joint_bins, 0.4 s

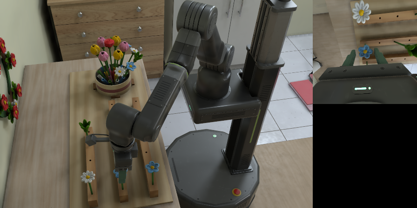R joints -54 49 56 -5 72 55, 508 471 155, 10 0 -100, 0 -100 0, 57. Torso joints 436. Base. Camera 505 1095 1030, -12 -71 -69, -98 17 0

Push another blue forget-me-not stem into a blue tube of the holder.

128 131 130 128 123 128 75 128 128 128 128
